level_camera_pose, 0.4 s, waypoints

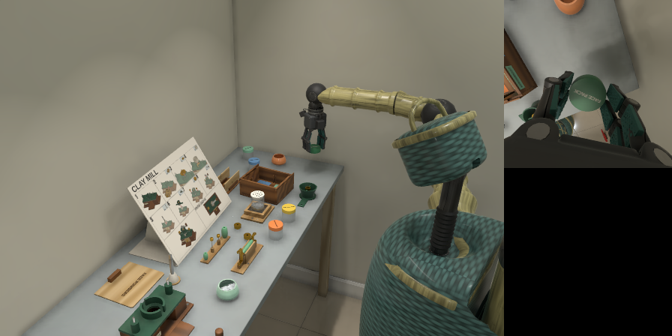R 248 818 1768, -1 100 1, 92 0 40, 57. Camera 956, -1 46 89, 100 2 0
R562704692499600501592500540057

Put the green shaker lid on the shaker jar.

R546701673499600501583500556040
